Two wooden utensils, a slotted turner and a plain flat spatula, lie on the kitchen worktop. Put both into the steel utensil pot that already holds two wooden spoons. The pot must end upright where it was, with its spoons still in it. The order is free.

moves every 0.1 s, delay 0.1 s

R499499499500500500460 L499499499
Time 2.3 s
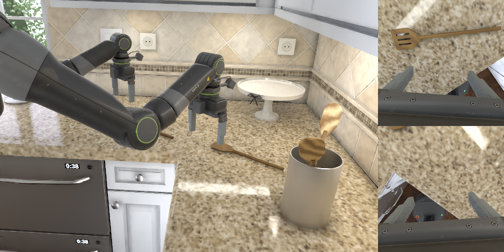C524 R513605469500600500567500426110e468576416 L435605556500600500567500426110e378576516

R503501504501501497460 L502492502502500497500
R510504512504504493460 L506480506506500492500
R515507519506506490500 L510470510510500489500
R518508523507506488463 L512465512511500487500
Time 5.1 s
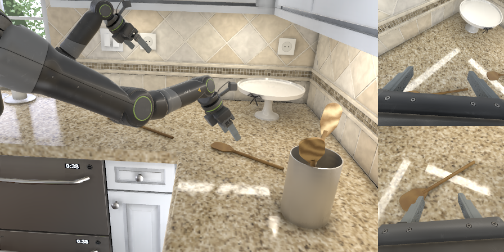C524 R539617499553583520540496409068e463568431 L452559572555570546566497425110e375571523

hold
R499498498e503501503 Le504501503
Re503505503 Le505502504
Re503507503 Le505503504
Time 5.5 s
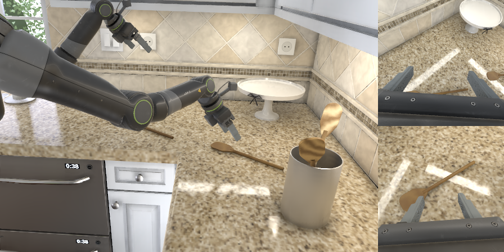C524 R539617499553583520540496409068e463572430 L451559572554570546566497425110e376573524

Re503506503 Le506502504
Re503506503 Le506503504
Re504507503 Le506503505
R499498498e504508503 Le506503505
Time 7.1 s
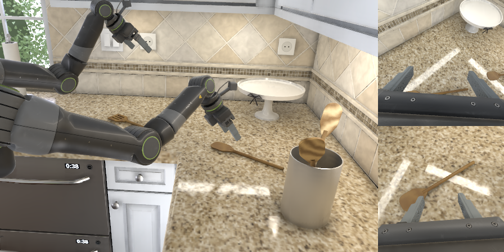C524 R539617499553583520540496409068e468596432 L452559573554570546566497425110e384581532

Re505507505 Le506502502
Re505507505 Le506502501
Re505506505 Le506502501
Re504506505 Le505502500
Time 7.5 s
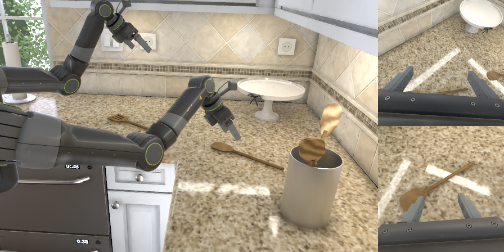C524 R539617499553583520540496409068e470601434 L452559573554570546566497425110e386582533

Re504505505 Le505501500
Re504505504 Le505502500
Re504505504 Le505502499
Re504505504 Le505501499
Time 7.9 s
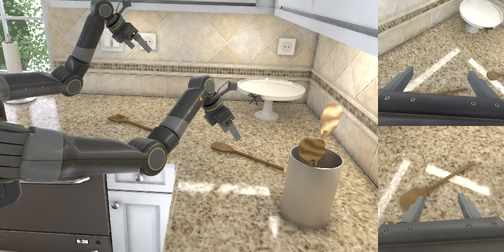C524 R538617499553583520540496409068e471605435 L451559573554570546566497425110e387583534

Re504504504 Le504501498
R499500498e503503504 Le504501498
Re502502503 Le503501498
Re501501503 Le503501498
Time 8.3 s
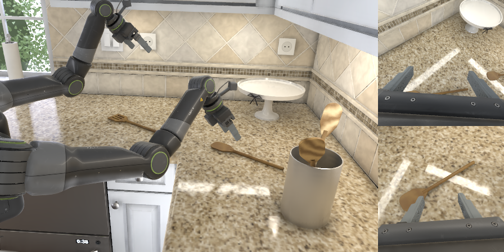C524 R539617499553583520540496409068e473608436 L452559573554570546566497425110e388583533

Re501500503 Le502501498
Re501500503 Le502501498
L499500499
Re501499502 Le502501498
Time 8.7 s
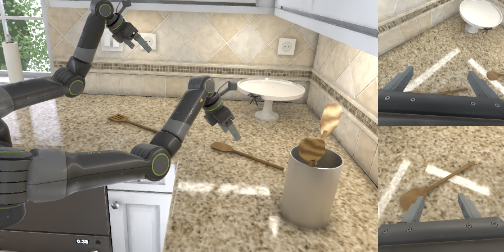C524 R538617499553583520540496409068e473609436 L452559573554570546566497425110e389583533

hold
L499500498
R499499499
hold
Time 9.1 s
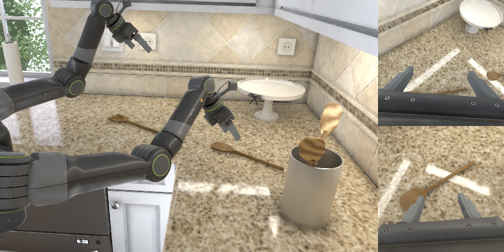C524 R538617499553583520540496409068e473610437 L452559572555570546566497425110e389583533

hold
hold
R511511506501502497500
R524523514503505494500
R528530516506508490500
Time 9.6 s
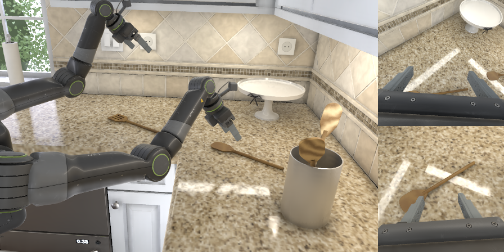C524 R542620501555581520538496408068e473608438 L451559572555570546566497425110e389584533

R526532515507509488500
R518531509505507490500
R510528504504504494500
R504522500
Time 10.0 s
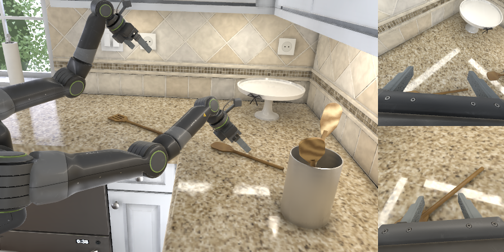C524 R552634507568571518527499404068e470610440 L452559573554570546566497425110e389584533

R501514497
R496507493499502502500
R490502489498505506500
R484499484498508510500
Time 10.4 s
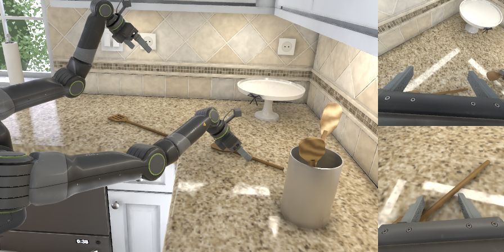C524 R553640506568572516524500403068e470611440 L452559572555570546566497425110e389584533

R481499478498510513500
R481500475498511515500
R482500474499511516500
R483500474499511516500
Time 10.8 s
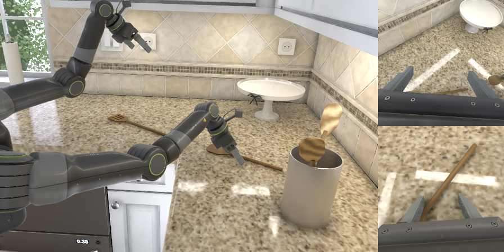C524 R545640498554584505509500400068e472610438 L451559572555570546566497425110e389584533

R484501475499511515500
R487500478500510513500
R490500482501507510500
R494499489500504505500
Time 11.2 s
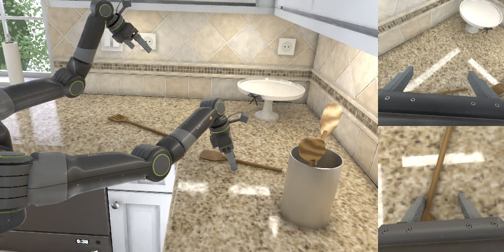C524 R540641489535594498494500400068e475610435 L452559572555570546566497425110e389584533

hold
R498499499
hold
hold
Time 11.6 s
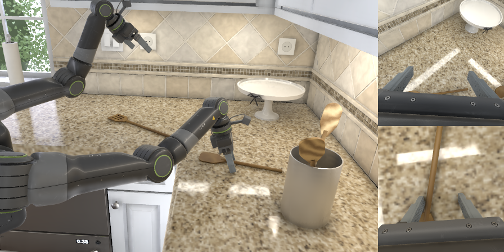C524 R539641487533594497492499400068e475609435 L452559573555570546566497425110e389584533

hold
R498499497
R497498496
hold
hold
